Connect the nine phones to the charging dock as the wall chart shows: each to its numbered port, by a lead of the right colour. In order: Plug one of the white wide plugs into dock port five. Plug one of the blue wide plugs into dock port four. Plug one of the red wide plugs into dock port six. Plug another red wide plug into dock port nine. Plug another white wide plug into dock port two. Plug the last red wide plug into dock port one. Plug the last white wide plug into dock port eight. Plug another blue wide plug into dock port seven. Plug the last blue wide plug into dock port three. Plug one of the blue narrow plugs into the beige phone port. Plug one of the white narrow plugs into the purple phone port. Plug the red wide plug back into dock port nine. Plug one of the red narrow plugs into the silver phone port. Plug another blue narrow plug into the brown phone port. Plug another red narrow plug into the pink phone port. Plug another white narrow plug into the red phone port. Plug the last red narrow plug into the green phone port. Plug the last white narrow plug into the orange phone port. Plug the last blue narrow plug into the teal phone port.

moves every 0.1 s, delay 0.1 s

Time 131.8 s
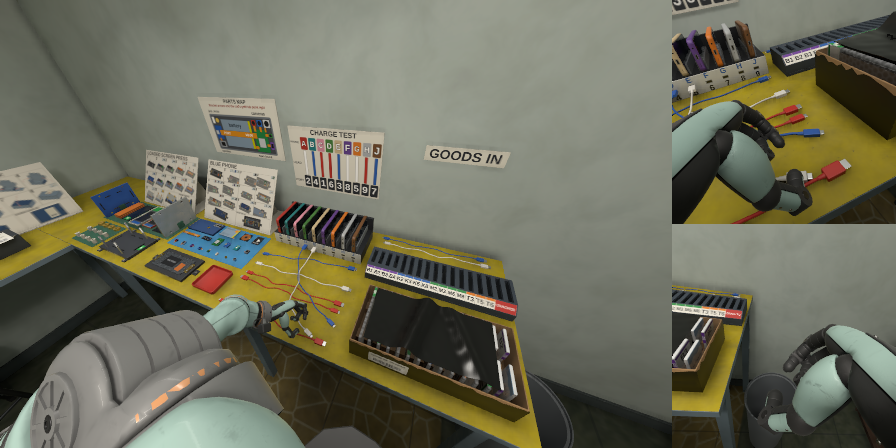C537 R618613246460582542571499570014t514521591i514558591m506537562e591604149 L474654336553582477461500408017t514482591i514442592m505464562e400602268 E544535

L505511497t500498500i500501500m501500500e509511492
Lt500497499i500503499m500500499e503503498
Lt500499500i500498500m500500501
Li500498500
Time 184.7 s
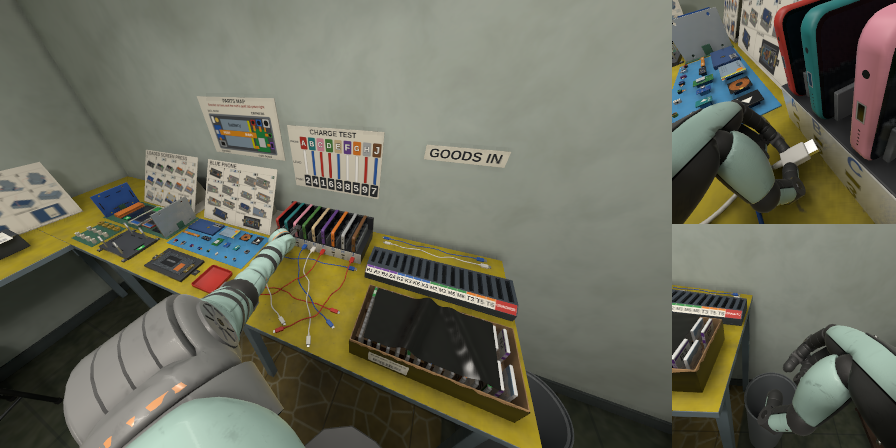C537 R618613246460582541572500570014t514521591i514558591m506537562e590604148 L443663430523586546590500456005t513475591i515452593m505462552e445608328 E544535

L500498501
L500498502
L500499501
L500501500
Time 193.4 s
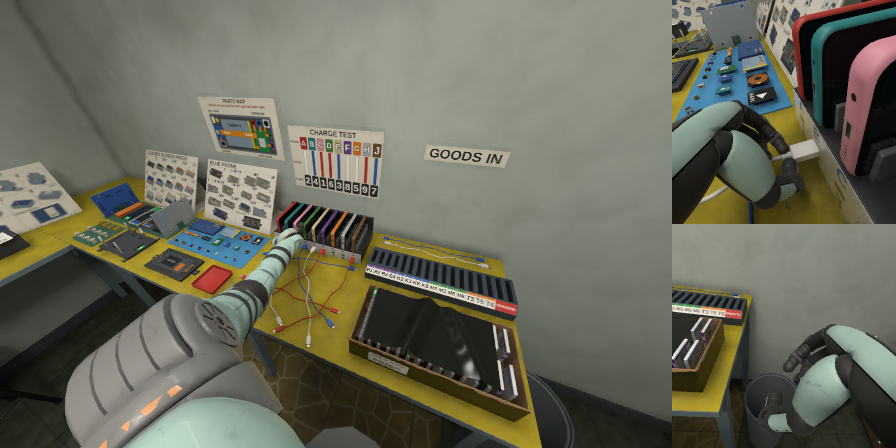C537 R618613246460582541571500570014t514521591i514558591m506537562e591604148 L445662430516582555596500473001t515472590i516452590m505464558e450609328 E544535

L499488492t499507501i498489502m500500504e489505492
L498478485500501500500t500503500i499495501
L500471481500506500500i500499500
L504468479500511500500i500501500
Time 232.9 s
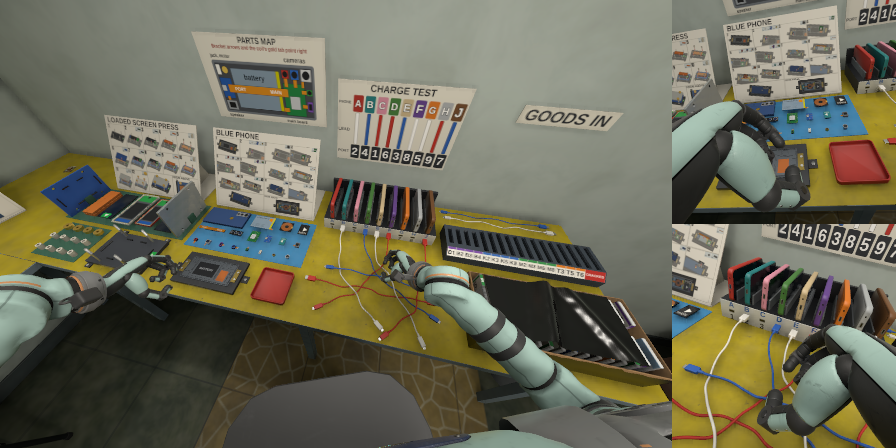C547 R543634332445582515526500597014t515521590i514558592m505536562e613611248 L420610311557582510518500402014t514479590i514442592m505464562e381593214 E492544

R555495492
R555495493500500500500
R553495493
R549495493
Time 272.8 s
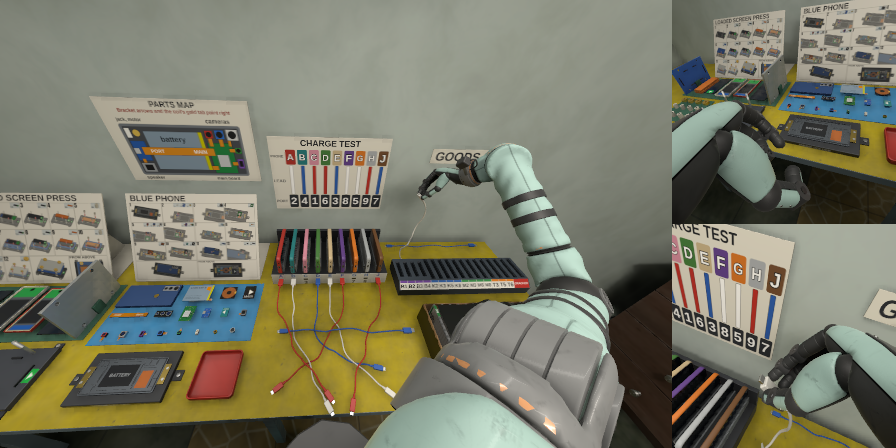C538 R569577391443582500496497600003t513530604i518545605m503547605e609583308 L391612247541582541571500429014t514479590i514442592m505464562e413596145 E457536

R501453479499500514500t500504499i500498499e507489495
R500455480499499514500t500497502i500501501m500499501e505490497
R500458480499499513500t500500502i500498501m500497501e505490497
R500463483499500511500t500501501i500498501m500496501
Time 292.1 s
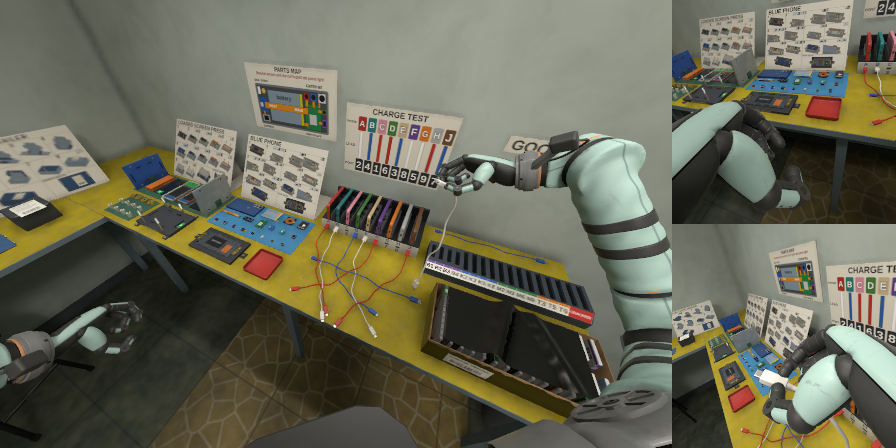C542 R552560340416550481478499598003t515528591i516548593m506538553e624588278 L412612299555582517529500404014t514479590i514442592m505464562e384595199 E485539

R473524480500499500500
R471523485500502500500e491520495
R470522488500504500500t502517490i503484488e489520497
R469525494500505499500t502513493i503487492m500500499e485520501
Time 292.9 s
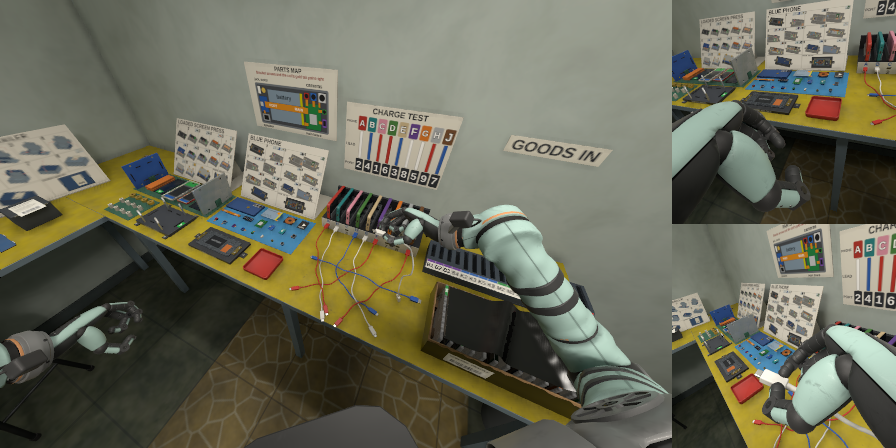C542 R527583336415552491489500599003t515528591i515548593m506538552e613604277 L412611299555582517529500404014t514479590i514442592m505464562e384594199 E485539

R467533523500512496500t502519489i504482487e460526511
R467533523500513495500e456525509
R468534522500513494500
R469536520500512494500
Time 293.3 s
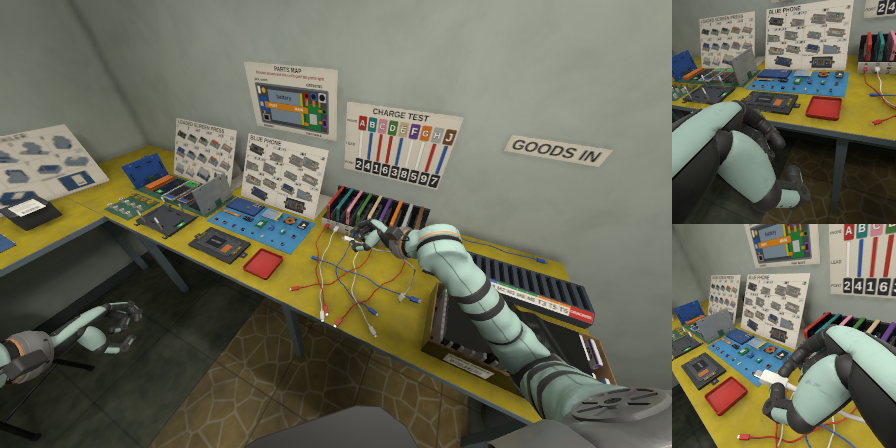C542 R512599346418557505507500600003t515528591i515548593m506538552e596615281 L412611299555582517529500404014t514479590i514442592m505464562e384594198 E485539

R470539518499510493500
R472541517499510492500
R473542517499510492500
R473543517498510492500
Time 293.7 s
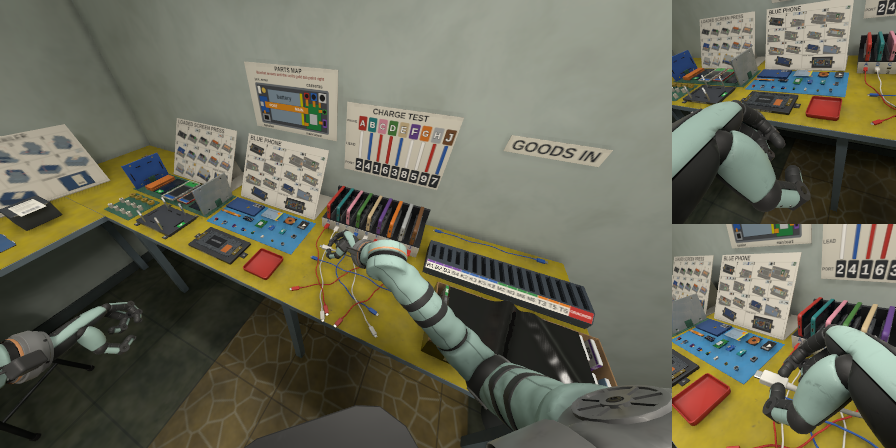C542 R499616355426565516522500598003t515528591i516548593m506538552e578622281 L412611299555582517529500404014t514479590i514442592m505464562e384594198 E485539

R473543515498510492500
R474543513498508493500e474498509
R475543511498506493500e486491521
R480542510498505493500e487488523
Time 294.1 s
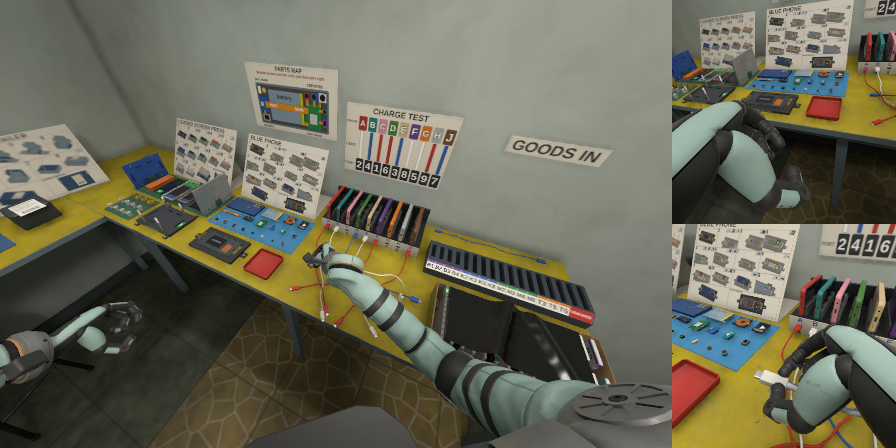C542 R487635361436573523533500594002t515528591i516548593m506538552e564624283 L412611299555582517529500404014t514479590i514442592m505464562e384594199 E485539

R483539509498505494500e486488521
R485534508498504496500e482490515
R488530506498504496500e479494508
R489525505498503496500
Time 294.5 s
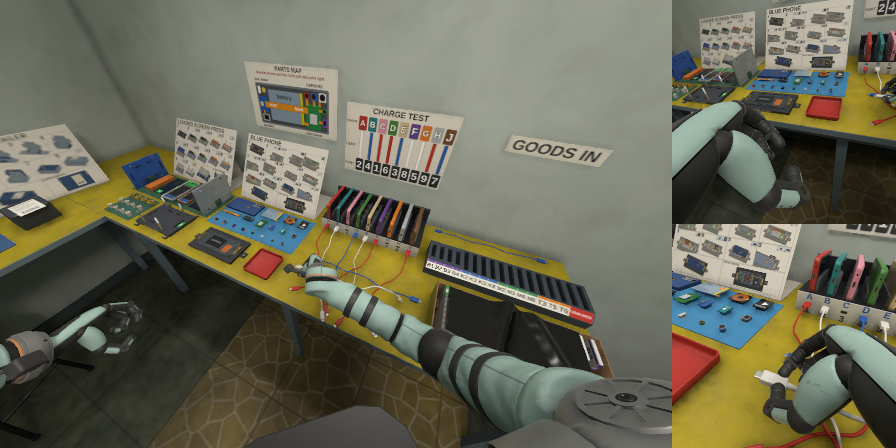C542 R478652365443578525540499592002t514528591i516548593m506538552e558619291 L412611299555582517529500404014t514479590i514442592m505464562e384594198 E485539

R490521504498502497500
R492517503499501498500
R495515502499501498500
R498510501t503517490i503484488
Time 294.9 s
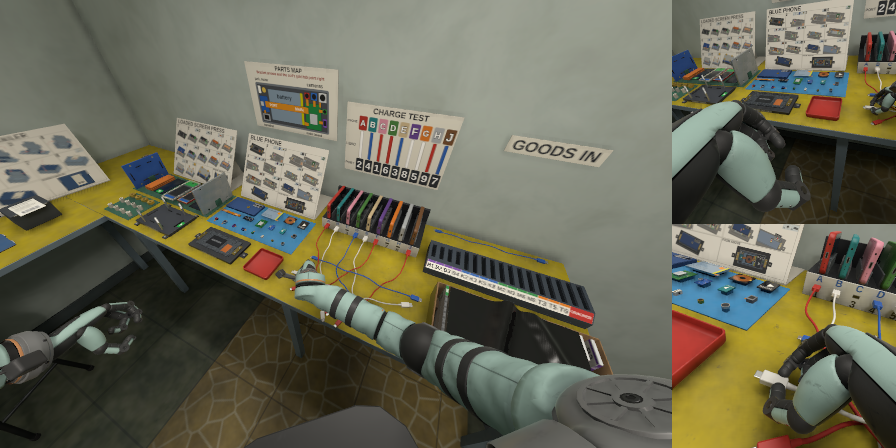C542 R474662367447581525542499591002t514528591i516548593m506538552e549617293 L412611299555582517529500404014t514479590i514442592m505464562e384594198 E485539

R500507500t502513493i502487492
Rt502509495i502491494
hold
Ri500491494
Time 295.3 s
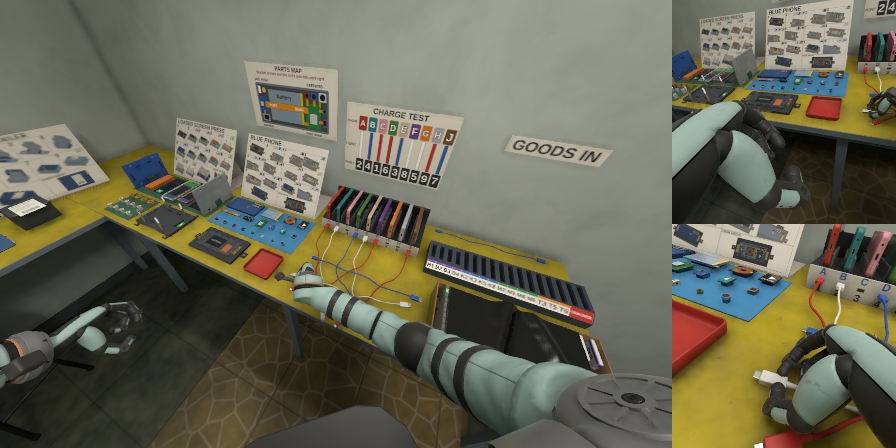C542 R473665367448582525542500591002t515528591i517548593m506538552e546616293 L412611299555582517529500404014t514479590i514442592m505464562e384594198 E485539

Rt501509496
hold
hold
R502498499
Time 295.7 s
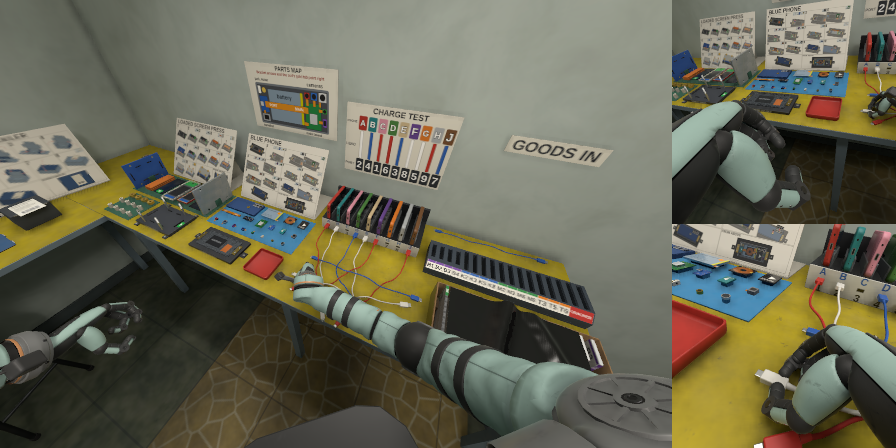C542 R473665367448582525542500591003t516528591i515548592m506538552e546616293 L412611299555582517529500404014t514479590i514442592m505464562e384594198 E485539

hold
hold
hold
hold
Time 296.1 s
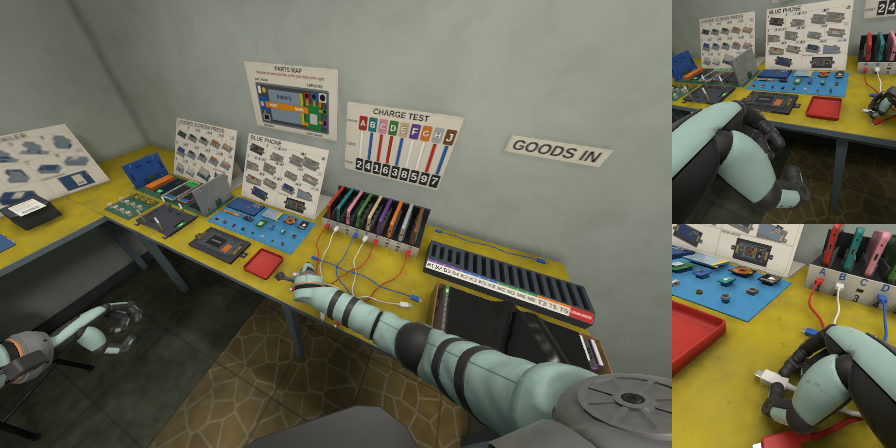C542 R474665367448582525543500591003t516528591i515548592m506538552e547616293 L412611299555582517529500404014t514479590i514442592m505464562e384594198 E485539

Rt500505498i501495498
Rt499500500i500499500
Rt500499500i500501500
Rt500498500i500502500
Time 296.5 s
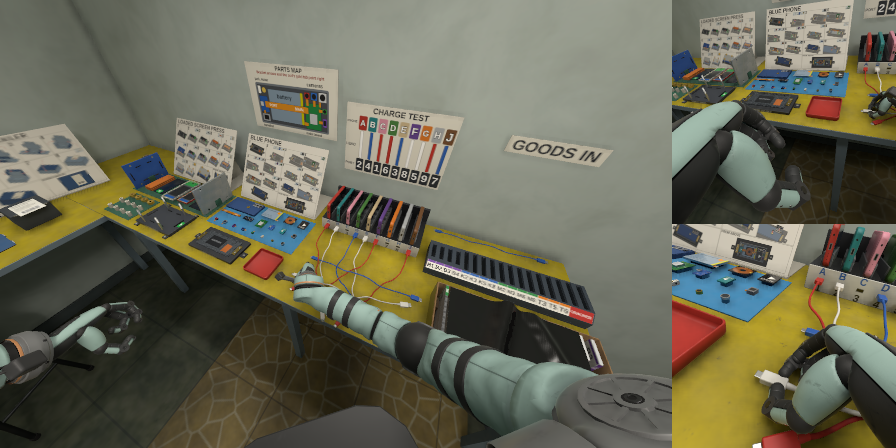C542 R474665367448582525543500591004t515527591i515549593m506538552e547616293 L412611299555582517529500404014t514479590i514442592m505464562e384594198 E485539

Rt501498500i500503500
Rt500497500
Rt499493500i499508499m500499504
Rt499495500m500499505
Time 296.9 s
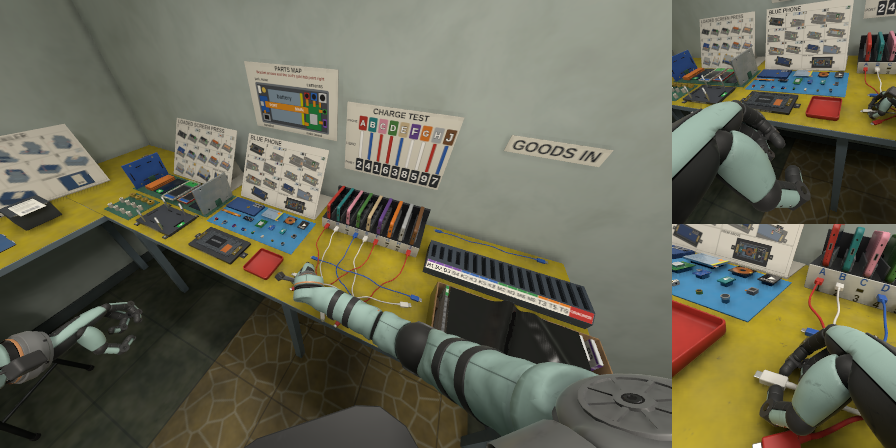C542 R474665367448582525543500591009t515523591i515553593m506538553e547616293 L412611299555582517529500404014t514479590i514442592m505464562e384594198 E485539

Rt499498500i499505499
Rm500500505
R502493500m500500505
R502484500m500500505
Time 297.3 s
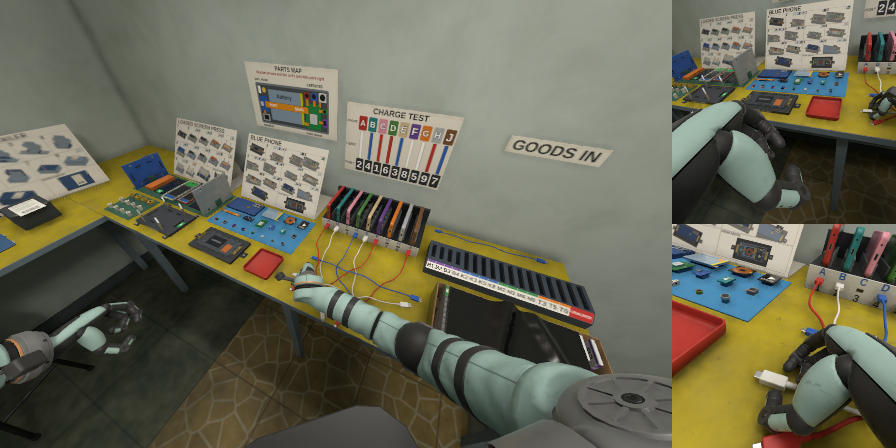C542 R474664367448582525542500591013t514521591i514558592m506537558e547616293 L412611299555582517529500404014t514479590i514442592m505464562e384594198 E485539

R505474499
R512467499e515502501
R520464499e522501503
R526465499e526501503
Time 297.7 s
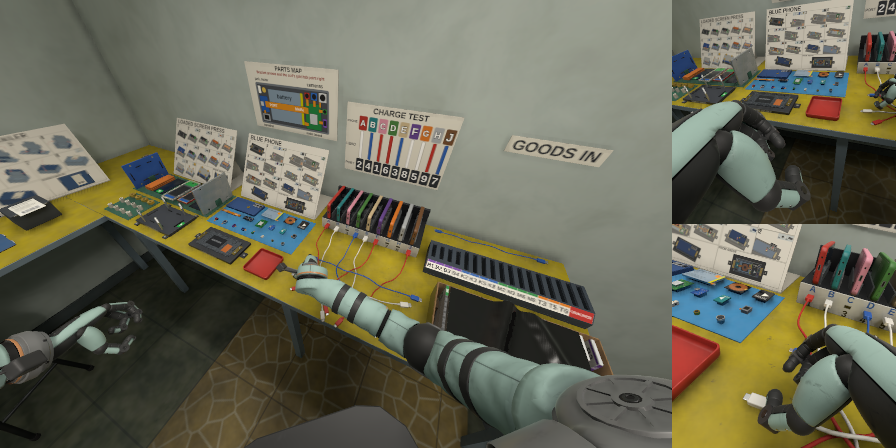C542 R479651367448582525543500590013t514521591i514558592m506537562e554617293 L412611299555582517529500404014t514479590i514442592m505464562e384594198 E485539

R528468499e525501502
R526471499
R523474500
R519478500
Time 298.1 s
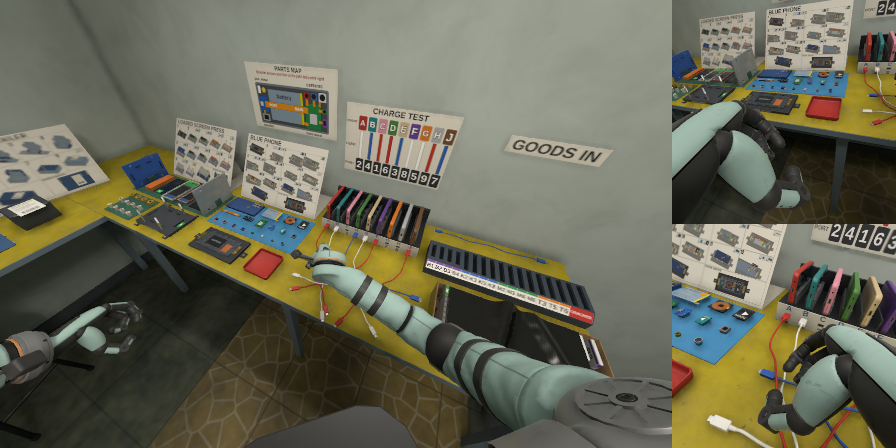C542 R489638367448582525542500591013t514521591i514558592m506537562e563618293 L412611299555582517529500404014t514479590i514442592m505464562e384594198 E485539

R514485499
hold
hold
hold
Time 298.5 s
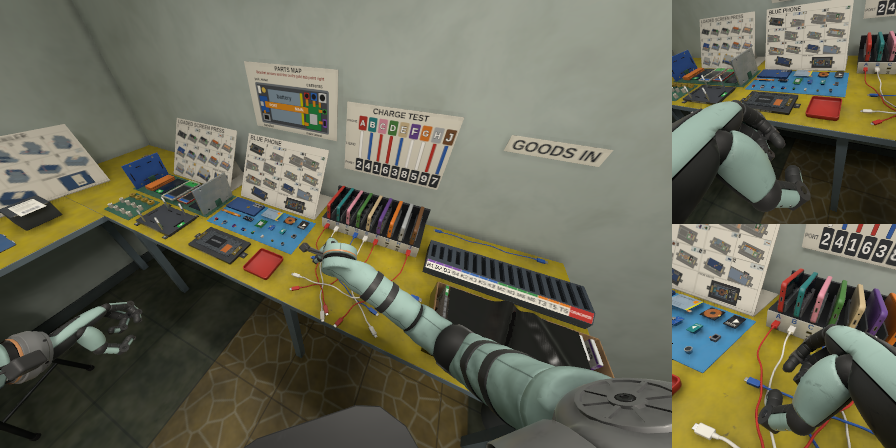C542 R493635367448582525542500591013t514521591i514558592m506537562e565618293 L412611299555582517529500404014t514479590i514442592m505464562e384594198 E485539

R501498500
R502497499500499500500
R508490496500497500500
R515482492500494500500
R523474489500491500500e529495501
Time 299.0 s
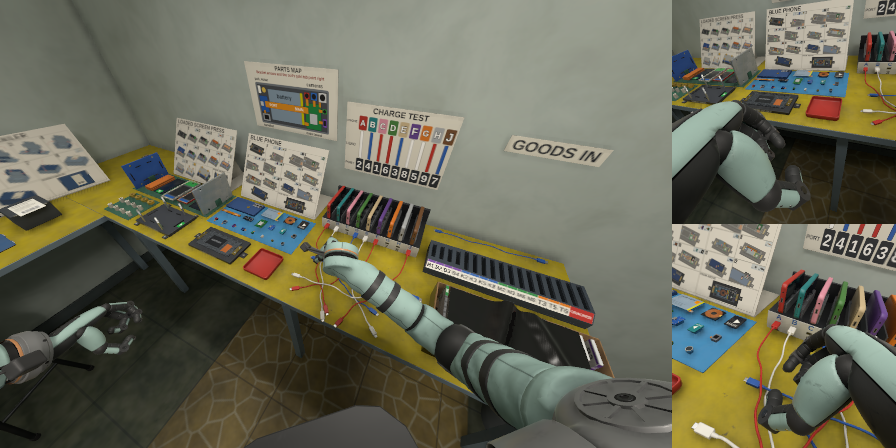C542 R495632366448582523540500592013t514521591i514558592m506537562e569618292 L412611299555582517529500404014t514479590i514442592m505464562e384594198 E485539

R529470486500489501500e537492501
R535470483500488501500
R538474481499487500500
R540479480499486500500
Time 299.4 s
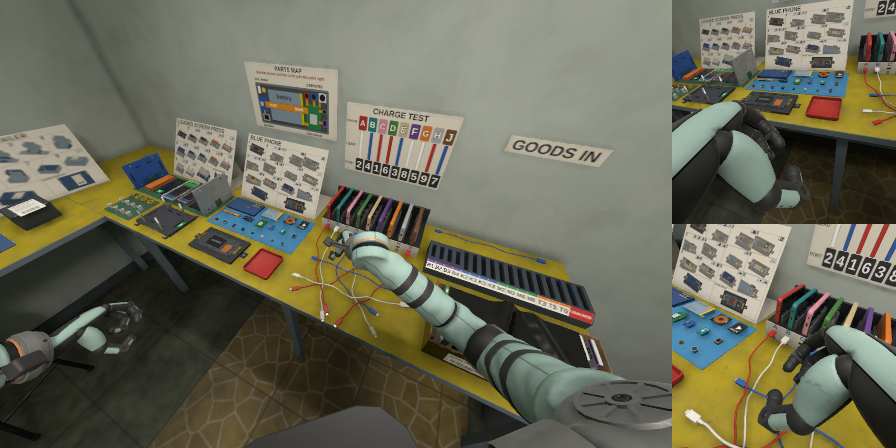C542 R508620359444582514524500597013t514521591i514558592m506537562e586614291 L412611299555582517529500404014t514479590i514442592m505464562e384594198 E485539

R542483479500486500500
R543488478500487500500
R544492477499487500500
R544493478499487500500
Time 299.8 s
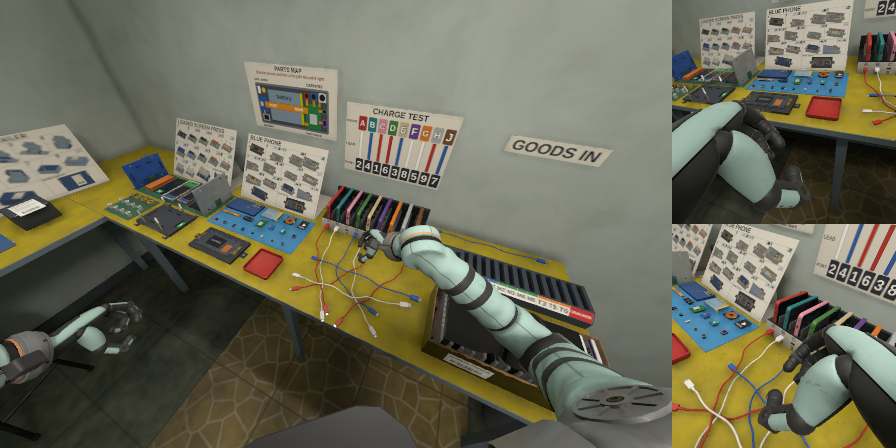C542 R526615350443582503504500600013t514521591i514558592m506537562e608606282 L412611299555582517529500404014t514479590i514442592m505464562e384594198 E485539

R543493478500487500500
R539493480500488500500
R534494483499490500500
R527495486499492500500
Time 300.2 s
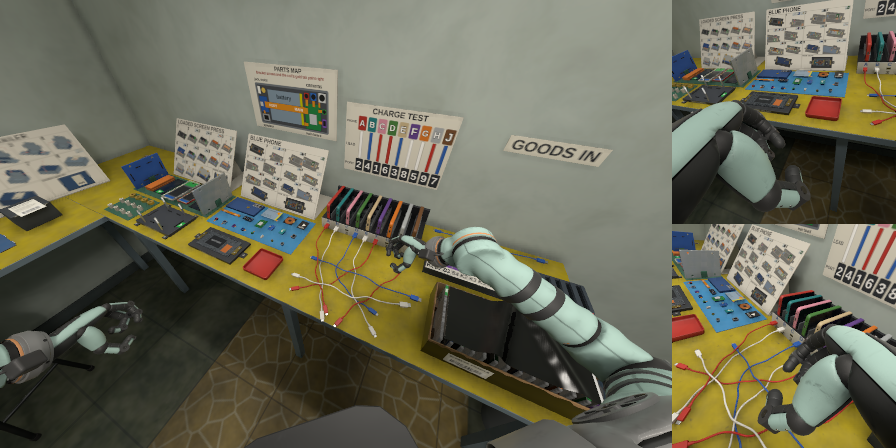C542 R541612342443582493487500599013t514521591i514558592m506537562e621597272 L412611299555582517529500404014t514479590i514442592m505464562e384594199 E485539

R521496489500493500500
R512497494
hold
hold
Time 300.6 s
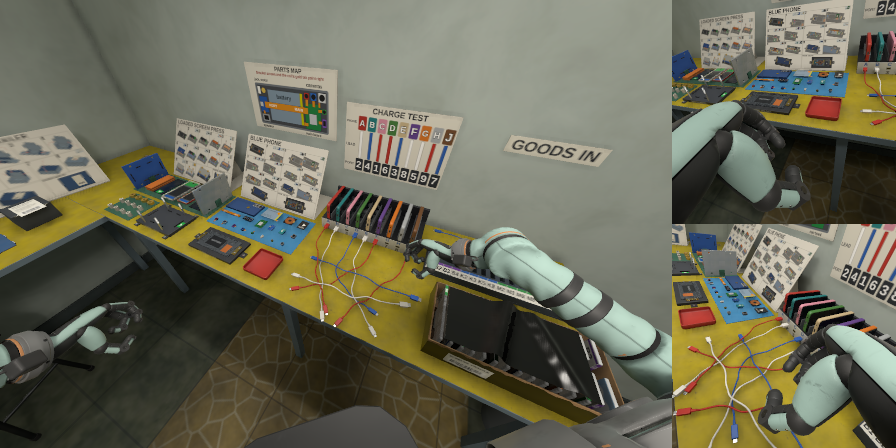C542 R550611337444582488478500598013t514521591i514558592m506537562e627590265 L412611299555582517529500404014t514479590i514442592m505464562e384594199 E485539

hold
hold
hold
R499499499
hold
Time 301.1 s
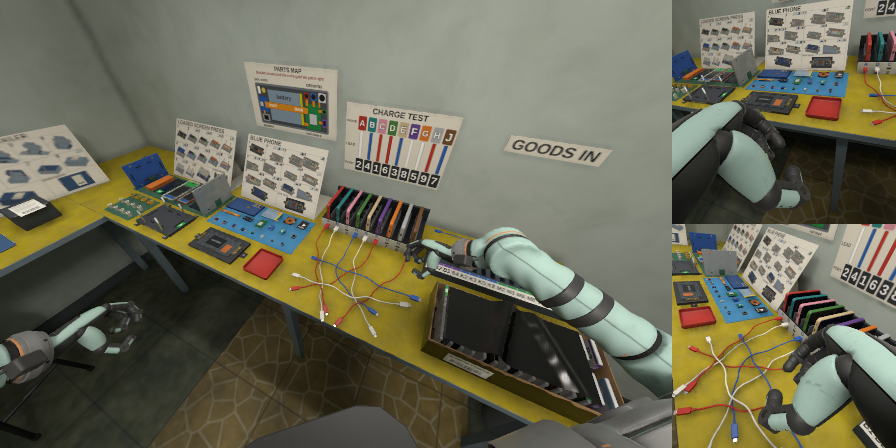C542 R550611337444582487478500598013t514521591i514558592m506537562e627590265 L412611299555582517529500404014t514479590i514442592m505464562e384594199 E485539

R500499499
hold
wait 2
B500498495
B500496487
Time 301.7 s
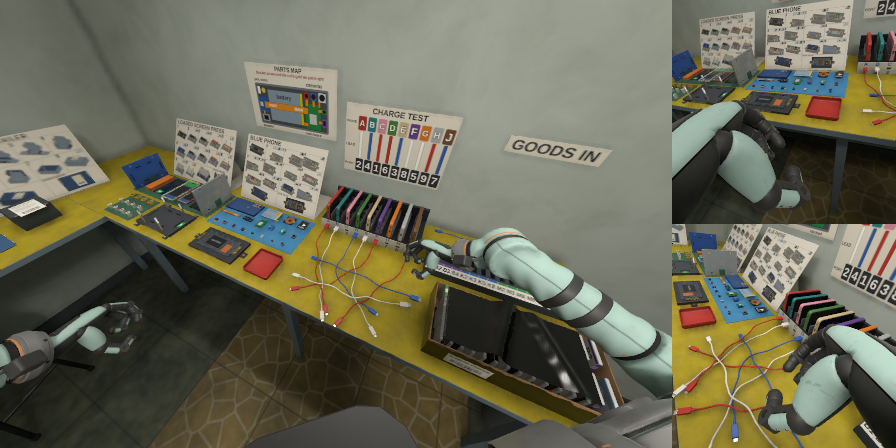C542 R550611337444582487478500598013t514521591i514558592m506537562e628590265 L412611299555582517529500404014t514479590i514442592m505464562e384594199 E485539

B500493478
B500490469
B500487460
B500485451
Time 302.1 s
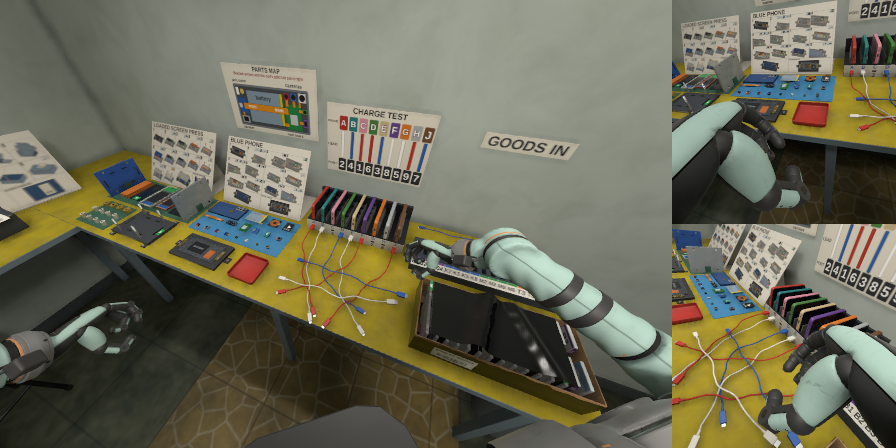C542 R550611337444582487478500598013t514521591i514558592m506537562e627590267 L412611299555582517529500404014t514479590i514442592m505464562e384594197 E485539

B500482444
B499480438
B499479433
B499477428
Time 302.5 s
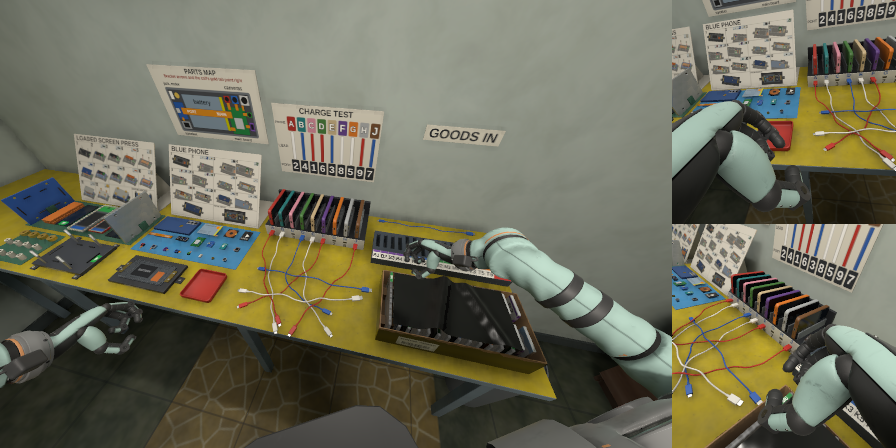C542 R550611337444582487478500598013t514521591i514558592m506537562e627590264 L412611299555582517529500404014t514479590i514442592m505464562e384594198 E485539

B499476424
B499475422
B499475420
B499474419
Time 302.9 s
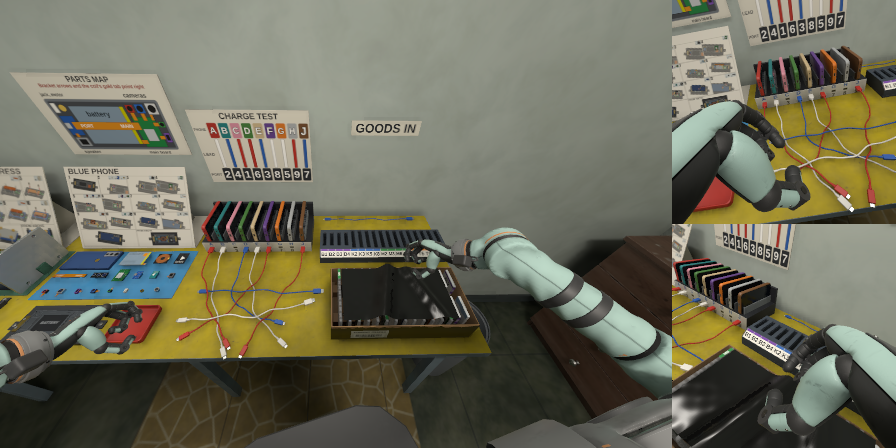C542 R550611337444582487478500598013t514521591i514558592m506537562e625590268 L412611299555582517529500404014t514479590i514442592m505464562e383594194 E485539

B499474420
B499475422
B499476425
B499478429
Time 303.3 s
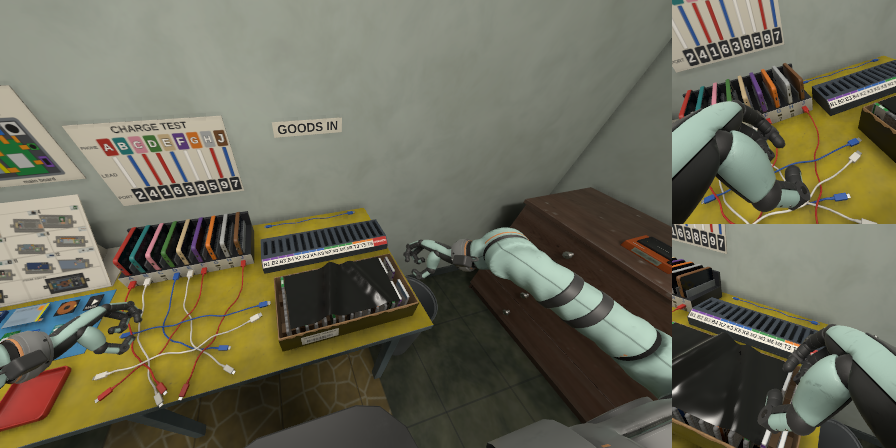C542 R550611337444582487478500598013t514521591i514558592m506537562e625590267 L412611299555582516529500404014t514479590i514442592m505464562e383594194 E485539

B499479434
B500481439
B500483446
B500485453
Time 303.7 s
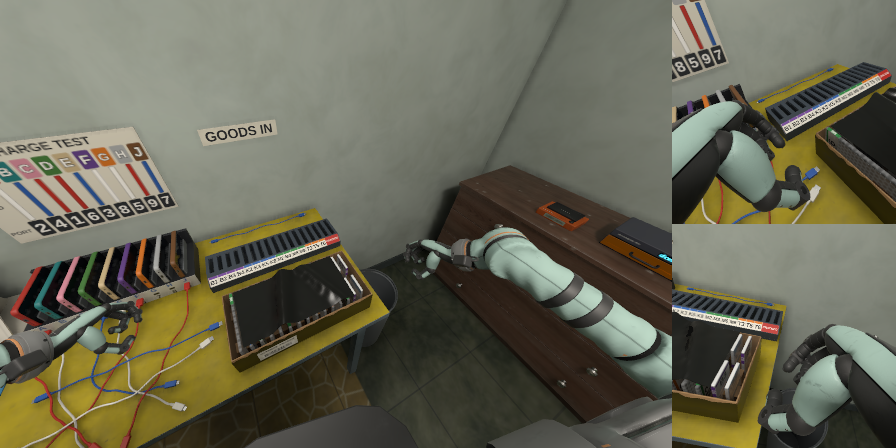C542 R550611337444582487478500598013t514521591i514558592m506537562e627590264 L412611299555582517529500404014t514479590i514442592m505464562e383594198 E485539

B500488462
B500491471
B500493480
B500496489
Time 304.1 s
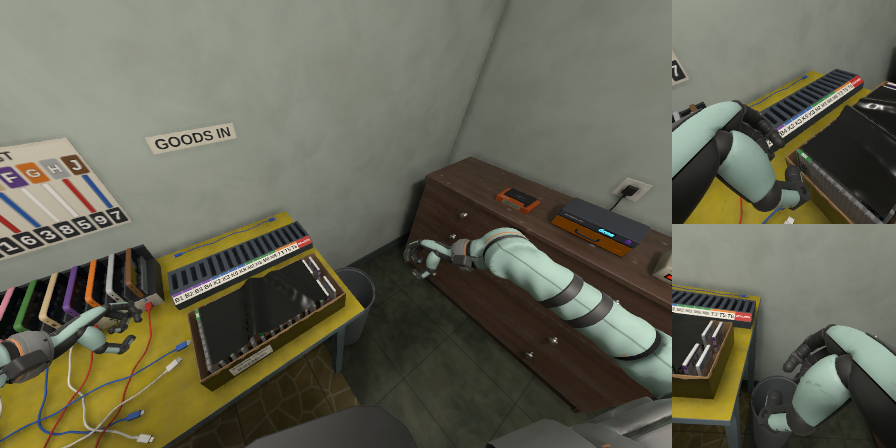C542 R550611337444582487478500598013t514521591i514558592m506537562e627590265 L412611299555582517529500404014t514479590i514442592m505464562e383594198 E485539

hold
hold
hold
hold
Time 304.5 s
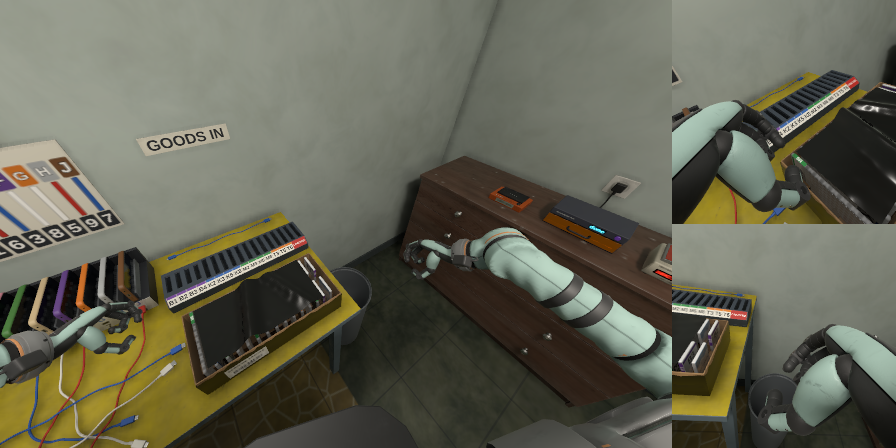C542 R550611337444582487478500598013t514521591i514558592m506537562e627590265 L412611299555582517529500404014t514479590i514442592m505464562e384594199 E485539

hold
hold
E507500
E527499
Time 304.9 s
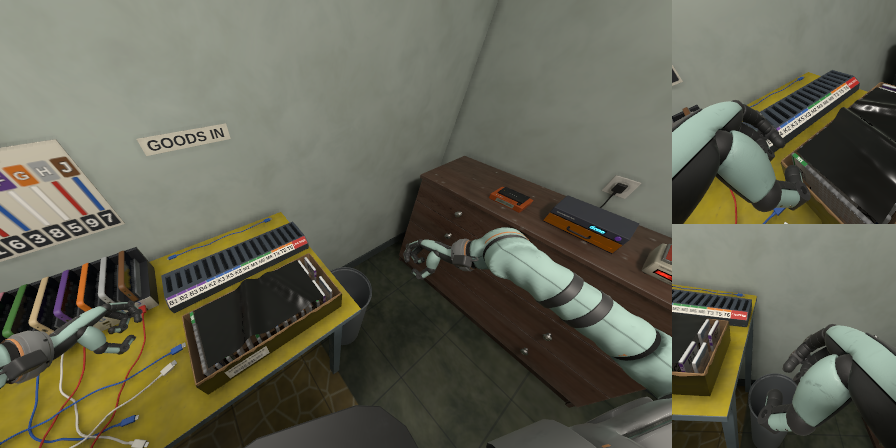C542 R551611337444582488478500598013t514521591i514558592m506537562e627590264 L412611300555582516529500404014t514479590i514442592m505464562e383594199 E486539

E558497
E592495
E620493
E636492
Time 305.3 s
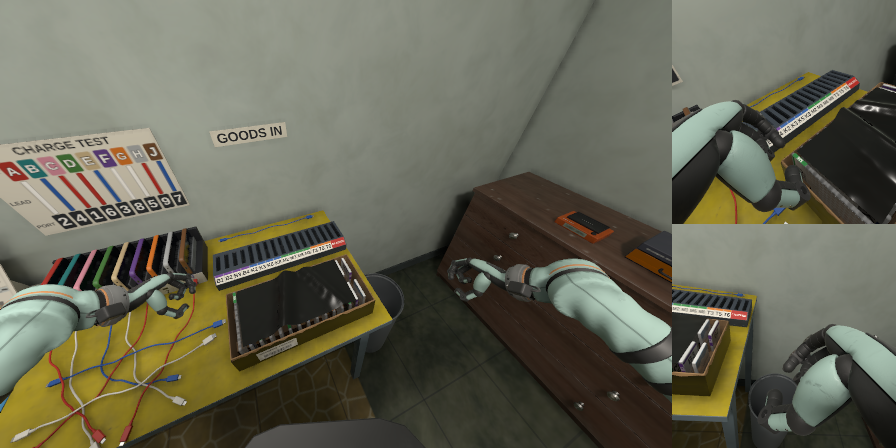C541 R576612321443582503505500600013t514521591i514558592m506537562e632590231 L433612321557582501503500400014t514479590i514442592m505464562e379595232 E501538

E638492
E625492
E600494
E565496
